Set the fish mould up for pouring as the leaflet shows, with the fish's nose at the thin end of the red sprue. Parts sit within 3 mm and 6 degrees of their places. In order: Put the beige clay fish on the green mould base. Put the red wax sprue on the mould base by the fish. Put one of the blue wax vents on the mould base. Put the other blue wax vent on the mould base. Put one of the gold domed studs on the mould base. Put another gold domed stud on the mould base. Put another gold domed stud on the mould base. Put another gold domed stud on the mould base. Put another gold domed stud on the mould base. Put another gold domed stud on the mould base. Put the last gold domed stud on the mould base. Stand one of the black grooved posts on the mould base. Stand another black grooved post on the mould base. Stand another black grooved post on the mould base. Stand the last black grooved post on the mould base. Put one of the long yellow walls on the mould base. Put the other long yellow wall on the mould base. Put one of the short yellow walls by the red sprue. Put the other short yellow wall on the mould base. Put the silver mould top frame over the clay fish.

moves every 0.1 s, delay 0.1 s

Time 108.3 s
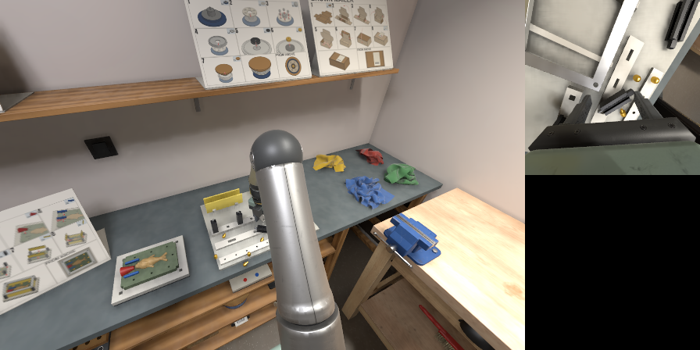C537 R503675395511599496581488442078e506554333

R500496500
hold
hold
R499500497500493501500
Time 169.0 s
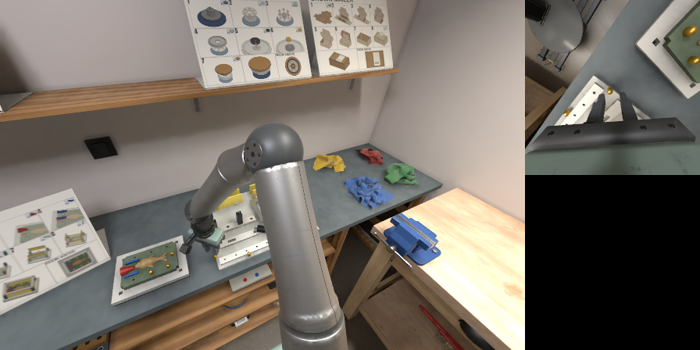C537 R454674360501600503406500535027e506548327

hold
hold
hold
hold
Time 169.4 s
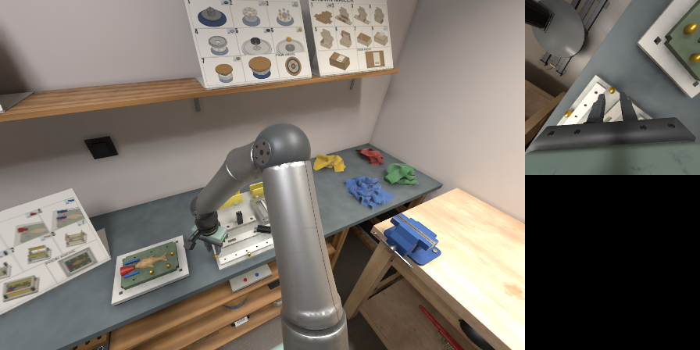C537 R455674360500600500406500535027e508549328

R500506500
R501512499
R500517499
R500519499
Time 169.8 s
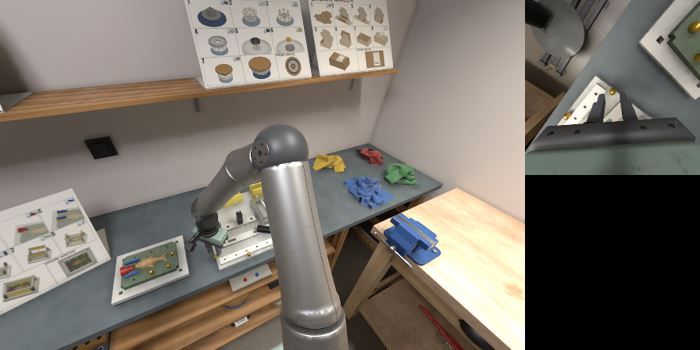C537 R455678360500600500407500536027e506551330

R500515500499500500500
R500508500
R500503500
hold
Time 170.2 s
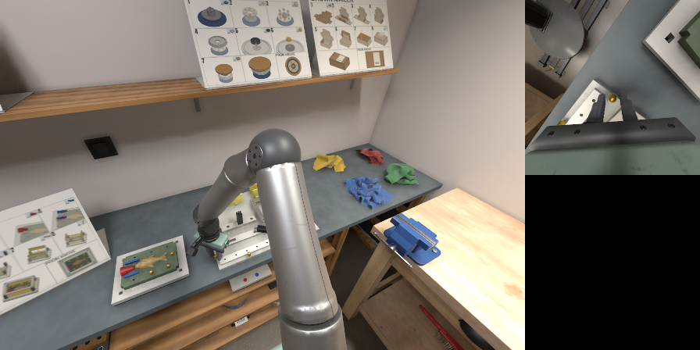C537 R455683360500600499407500535027e505554333

hold
R500500500500500500474
hold
hold
hold
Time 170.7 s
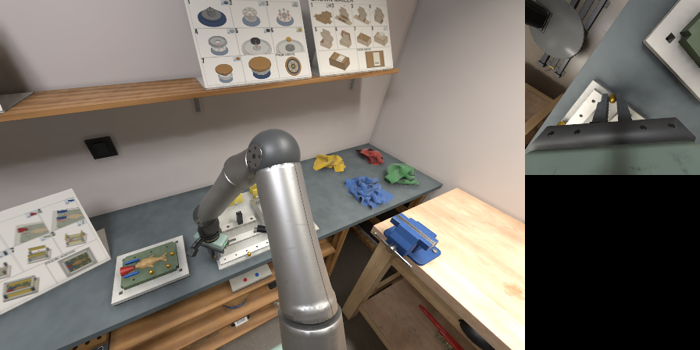C537 R455683360500600499406500535013e505554333

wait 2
R498494501
R493487501
R482483503
R470482505
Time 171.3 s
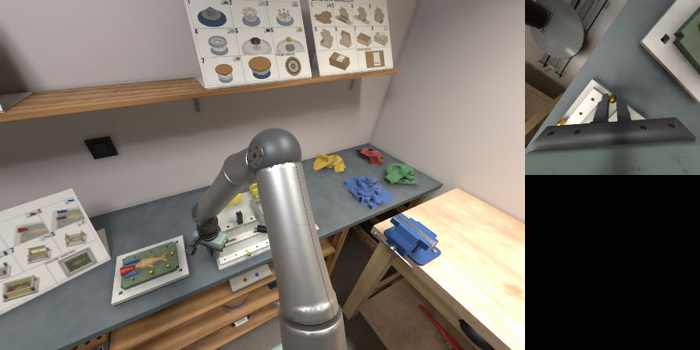C537 R453679360500600500407500535013e504553332

R457485508
R448488509
R442492510
R442496510
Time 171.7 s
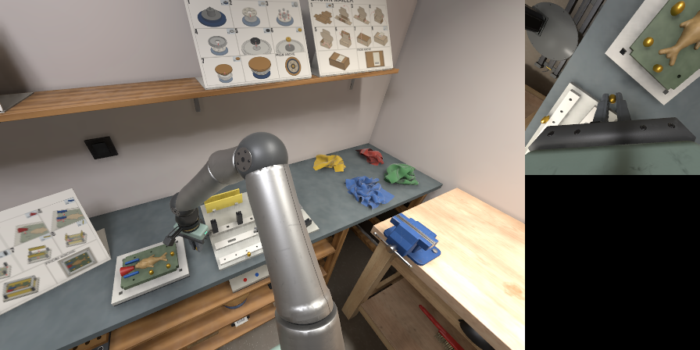C537 R436674363500600499406501535013e497556333

R446500509
R454503508
R468504506
R480504504
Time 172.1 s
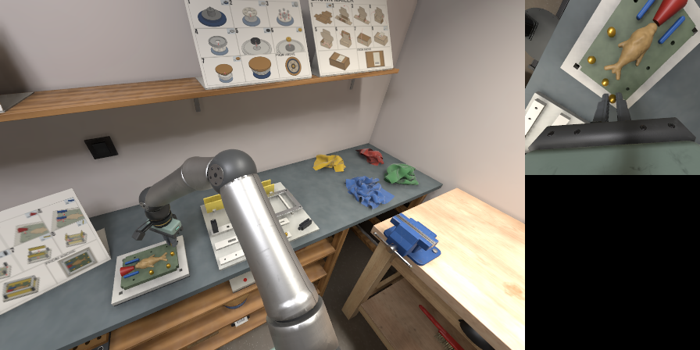C537 R412673367500600499406501535013e483568336

R491502502
R497501500
hold
hold
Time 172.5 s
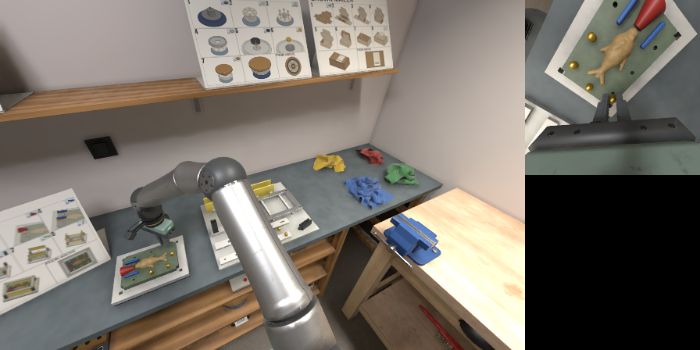C537 R407674368500600499406500535013e479571336

R500503501
R500506501500501501500
R500508500
R500508500
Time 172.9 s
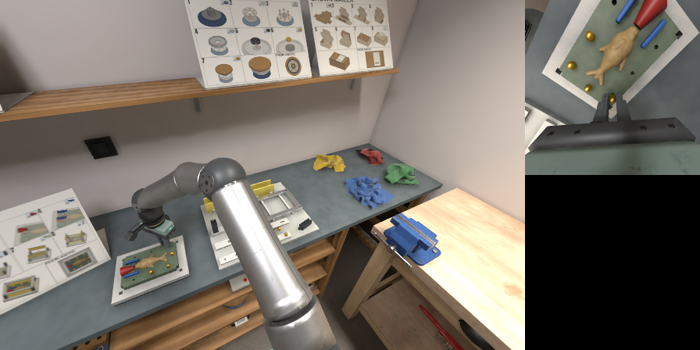C537 R407676368499600499407500536013e479572337

R500507500
R500506500
hold
hold
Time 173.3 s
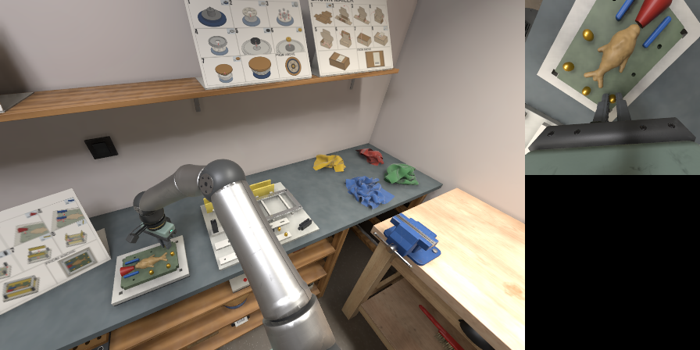C537 R407679368499600500407499536013e478573337

R500501500500500500510
R500500501500500500508
hold
hold
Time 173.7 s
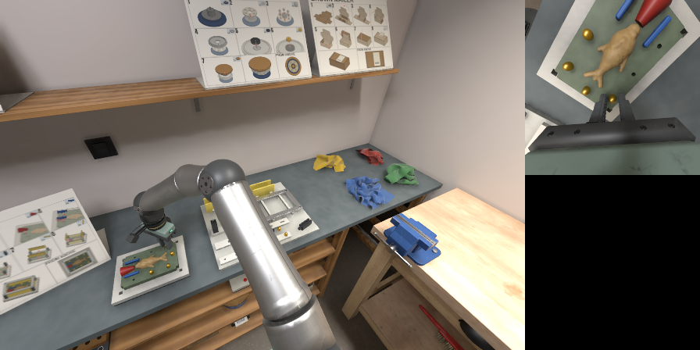C537 R407679369499600500407499536021e478573337

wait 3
R501494500
R503488499500501500500
R512483499500504500500
R523481499500508500506
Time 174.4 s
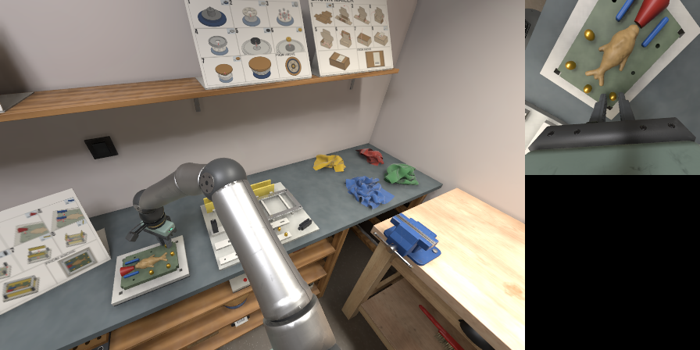C537 R408675368499600500407499538021e481569336

R538484497500514500500
R551490496500519500500
R560495496500522499500
R564499495499524499500
